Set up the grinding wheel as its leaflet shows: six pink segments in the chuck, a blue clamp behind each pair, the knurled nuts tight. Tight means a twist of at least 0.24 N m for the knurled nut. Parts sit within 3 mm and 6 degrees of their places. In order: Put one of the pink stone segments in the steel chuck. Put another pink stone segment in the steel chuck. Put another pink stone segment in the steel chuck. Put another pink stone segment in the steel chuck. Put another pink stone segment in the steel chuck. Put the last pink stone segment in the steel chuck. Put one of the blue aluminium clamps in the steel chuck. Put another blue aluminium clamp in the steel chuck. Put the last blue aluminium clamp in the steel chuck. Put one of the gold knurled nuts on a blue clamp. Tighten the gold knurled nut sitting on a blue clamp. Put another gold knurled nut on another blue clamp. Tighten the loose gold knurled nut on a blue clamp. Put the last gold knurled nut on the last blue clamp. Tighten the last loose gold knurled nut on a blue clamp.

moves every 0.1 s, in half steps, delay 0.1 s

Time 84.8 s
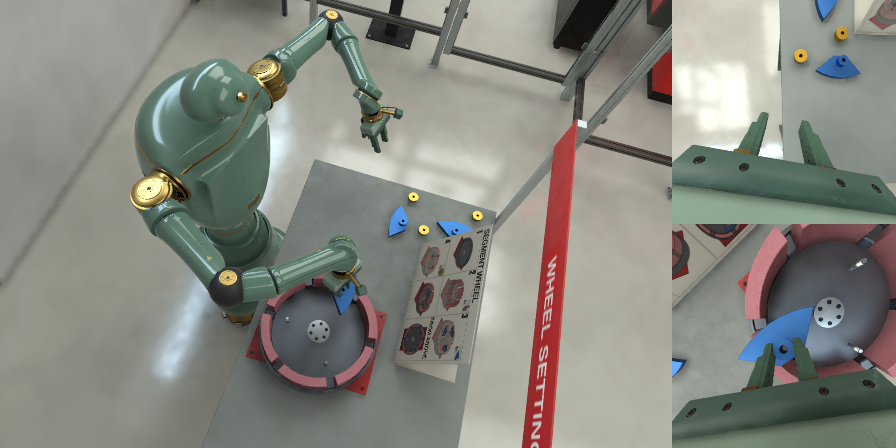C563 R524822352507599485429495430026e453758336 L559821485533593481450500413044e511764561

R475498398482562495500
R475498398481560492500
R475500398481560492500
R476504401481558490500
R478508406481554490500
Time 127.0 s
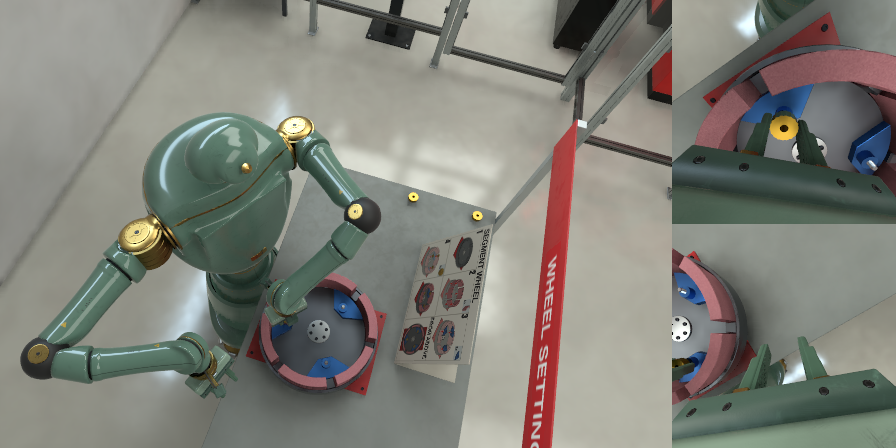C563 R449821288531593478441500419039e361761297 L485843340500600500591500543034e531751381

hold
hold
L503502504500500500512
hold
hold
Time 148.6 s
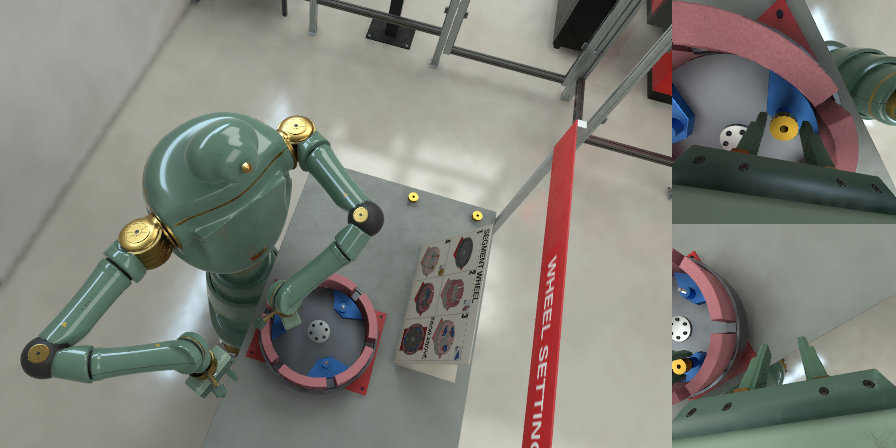C563 R449821288531593478441500419039e361761297 L485844341500600501448500586046e534757383

L499500502498386499500
L499498502498388499500
L499500502500388500500
L500500500500388500500
L498500499500388500500
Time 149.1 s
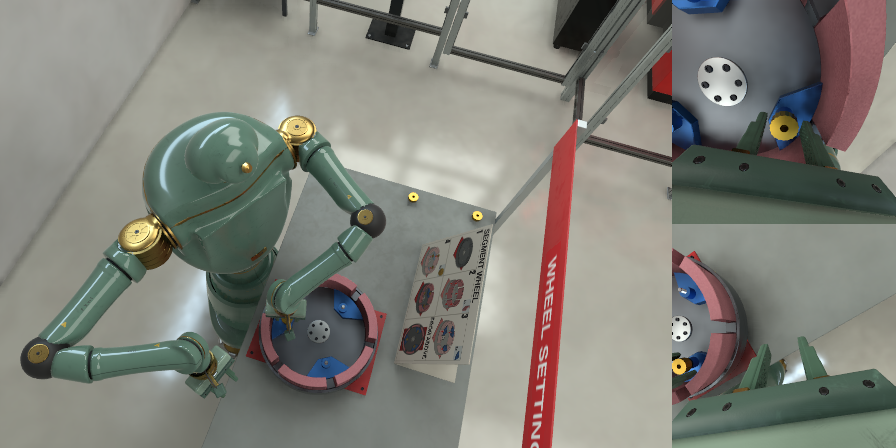C563 R449821288531593478441500419039e361761297 L485844341500600500400500493046e537763384

L498498499500388500500
L499498502500388500500
L499500502500386500500
L500500500500388500500
L500500500500386500500
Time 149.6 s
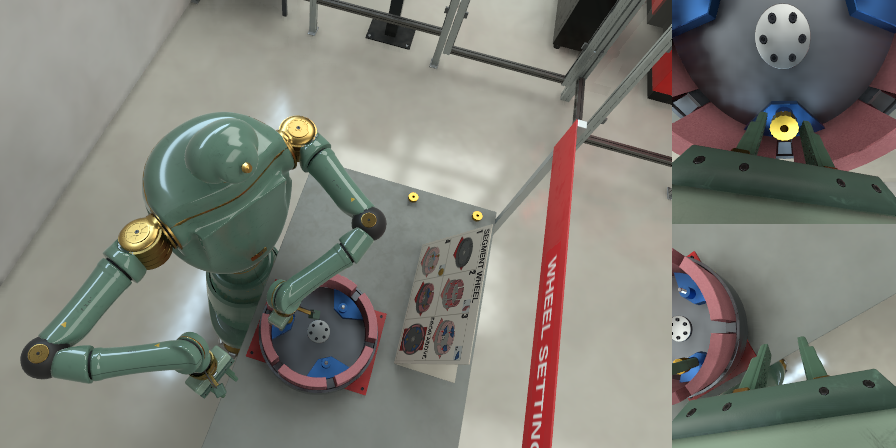C563 R449821288531593478441500419039e361761297 L485844341500600500460500408046e538770386

L500500500500388500500
L500500500500388500500
L500500500500388500500
L500500500500396500500
L500500500500436500500
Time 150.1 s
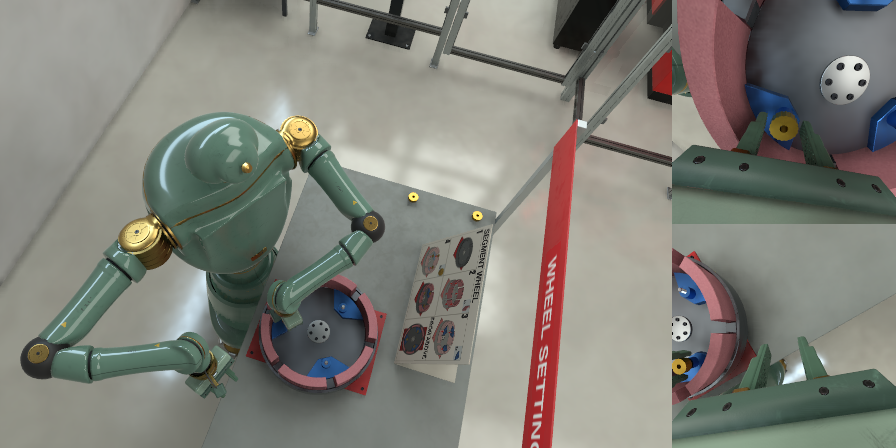C563 R449821288531593478441500419039e361761297 L485844340500600500562500421046e539779388

L500500500500480500500
hold
L499498502
L499498502500500500460
L499500502500500500460
L500500500500500500460
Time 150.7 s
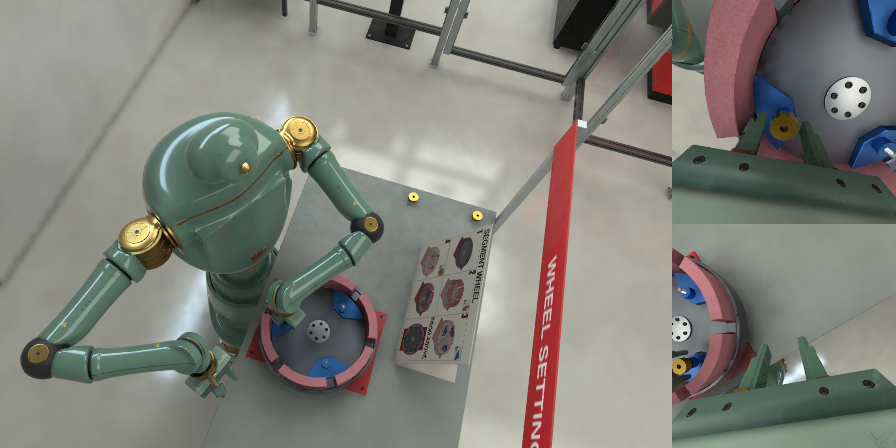C563 R449821288531593478441500419039e361761297 L485844340500600500575500434041e538781388

hold
L500500500500508500500
L499500502500550500500
L499500502500592500500
L499500502500610500500
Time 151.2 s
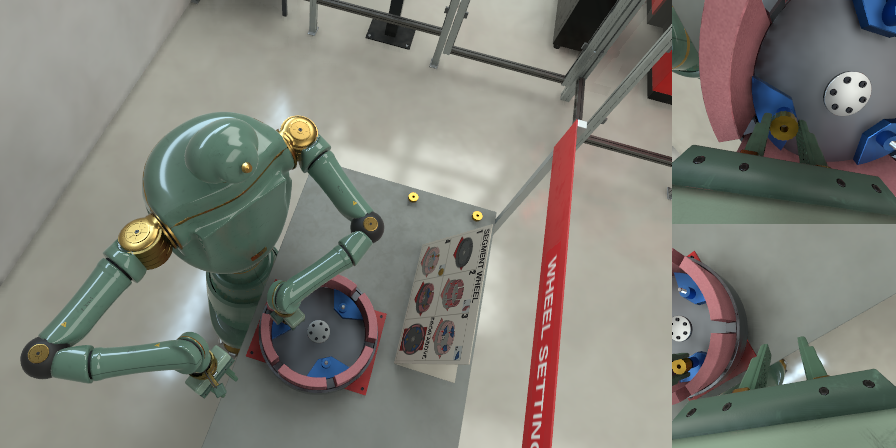C563 R449821288531593478441500419039e361761297 L485844340500600500563500423034e539780388

L499500502501612498500
L499500502499612497500
L501500503498614499500
L501500503500614500500
L501500503500612500500
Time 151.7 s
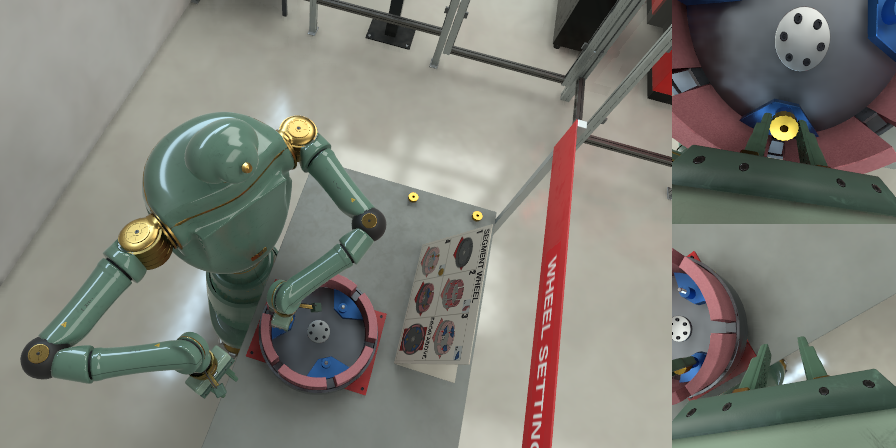C563 R449821288531593478441500419039e361761297 L485844341500600500462500408034e538771386

L501500503498612499500
L502500501498612499500
L502500501500612500500
L502500501500610500500
L502500501500614500500
